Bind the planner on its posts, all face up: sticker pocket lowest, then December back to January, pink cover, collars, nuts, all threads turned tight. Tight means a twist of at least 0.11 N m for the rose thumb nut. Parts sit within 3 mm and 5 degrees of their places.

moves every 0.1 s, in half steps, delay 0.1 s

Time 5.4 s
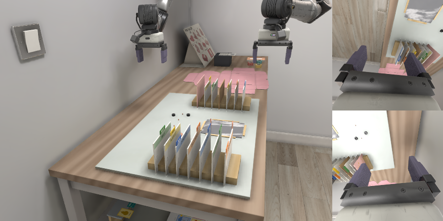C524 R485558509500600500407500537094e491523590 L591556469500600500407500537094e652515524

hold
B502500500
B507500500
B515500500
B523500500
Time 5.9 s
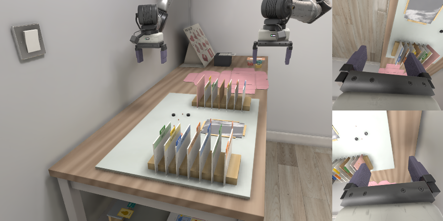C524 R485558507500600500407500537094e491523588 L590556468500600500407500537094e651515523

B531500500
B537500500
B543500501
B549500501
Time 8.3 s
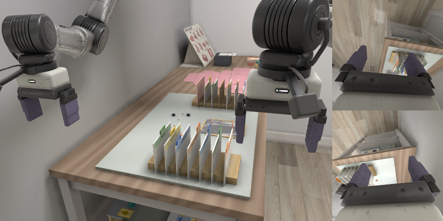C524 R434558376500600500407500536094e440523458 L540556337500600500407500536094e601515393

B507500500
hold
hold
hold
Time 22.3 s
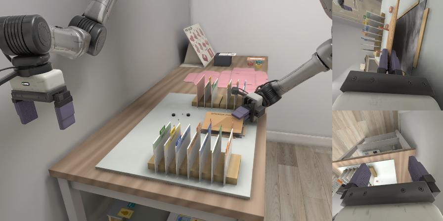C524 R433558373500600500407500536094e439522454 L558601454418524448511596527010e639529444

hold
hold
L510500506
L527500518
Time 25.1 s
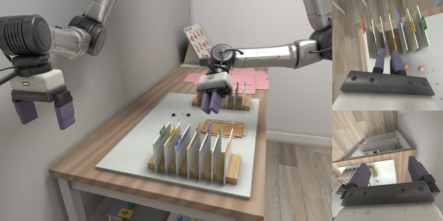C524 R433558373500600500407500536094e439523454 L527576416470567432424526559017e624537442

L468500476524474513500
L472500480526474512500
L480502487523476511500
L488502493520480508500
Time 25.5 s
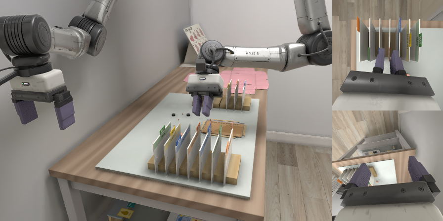C524 R433558373500600500407500536094e439523454 L520576411476577441412509546017e614540442

L494502496516484505500
L496502497511488504500
hold
L500502500501498502500
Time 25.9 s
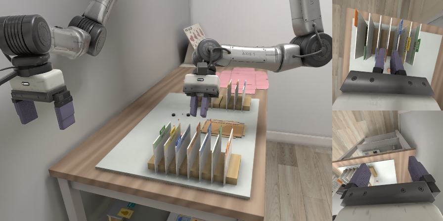C524 R433558373500600500407500536094e439523454 L519576410479582446407501537017e610542444

L500500500501498502500
hold
hold
hold
L500520500
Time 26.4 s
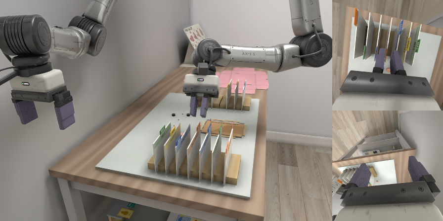C524 R433558373500600500407500536094e439523454 L519576410479582447407500536017e610542444

L498540501
L496558502e495500503
L498566501e494500501
L500554500e495502503
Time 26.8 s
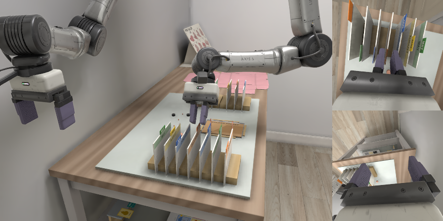C524 R433558374500600500407500536094e439523454 L518584411479582447407500536017e609542445

L501536502500500500482e495502504
L501518502
L500506500
hold
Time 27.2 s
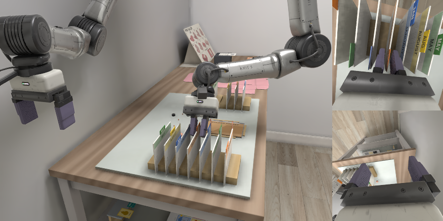C524 R433558374500600500407500536094e439523454 L519593411480582446407500536017e608542446

hold
hold
hold
hold
L500478500
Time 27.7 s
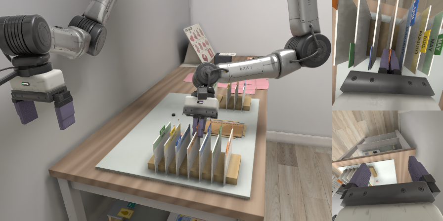C524 R433558373500600500407500536094e439523454 L519593411479582446407500536002e608542446

L500452500
L500424500
L501408502497502499500e503498487
L503412505488510495500e506496481
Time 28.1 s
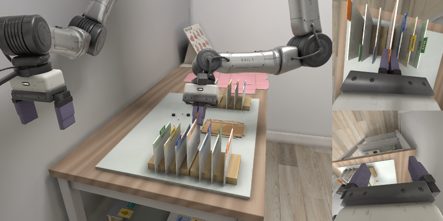C524 R433558373500600500407500536094e439523454 L518581411479582447407500536002e609542446

L505428511482518491500e512494483
L509444518477524489500e518492487
L514458524474526488500e523492489
L519468529474526488500
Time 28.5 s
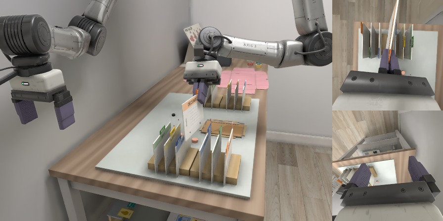C524 R433558373500600500407500536094e439522454 L520566414476575439413512549002e612541442

L520476532475526490500
L524482535475526490500
L527488538474526488500
L530494539476526487500
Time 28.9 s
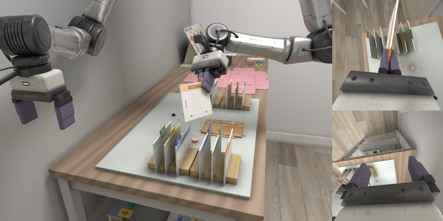C524 R433558373500600500407500536094e439523454 L525561421468564430426529561002e619539441

L532500542476526487500e541482498
L533504544475526490500e541480498
L535508543475526490500e542480499
L537514544474526488500e540480500
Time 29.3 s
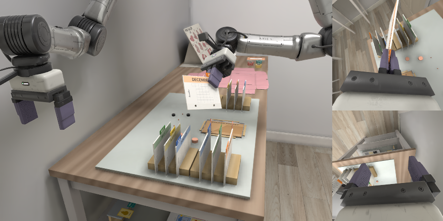C524 R433558373500600500407500536094e439523454 L532561431459554426442547566002e628535441

L537518544474526488500
L536520542477526489500
L536522542477526489500
L537526540474526488500
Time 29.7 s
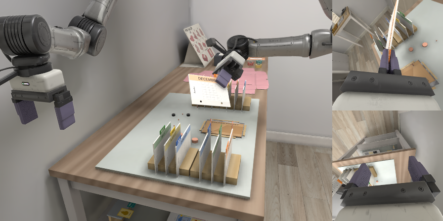C524 R433558373500600500407500536094e439523454 L541565440448543426460564566002e637530441

L536528538474526488500
L533530535477526489500
L531532532477526489500e513488489
L531534527474526488500
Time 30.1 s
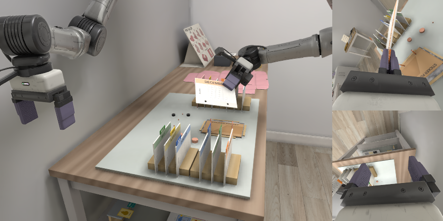C524 R433558373500600500407500536094e439523454 L548571448437534430479579558002e643526441

L529534523474526488500
L528534520476526487500
L523536515477526489500
L518536509477526489500
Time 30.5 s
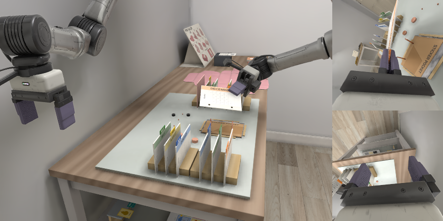C524 R433558374500600500407500536094e439523454 L555578453427527438497590544002e644524439

L515534504477524489500
L511530499482518491500
L506528499488514495500
L502528499494508496500
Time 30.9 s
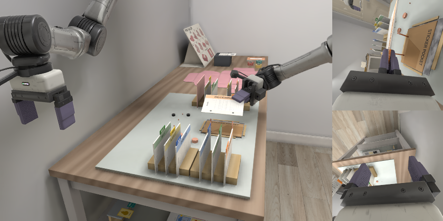C524 R433558373500600500407500536094e439523454 L558585454420524446508595530002e644524437

L500526500497502499500
L500516500
L500506500
hold
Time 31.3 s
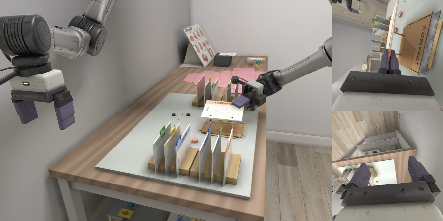C524 R433558374500600500407500536094e439523454 L558590454418523448510596526002e642526437

hold
L501506502
L501514502
L500518500
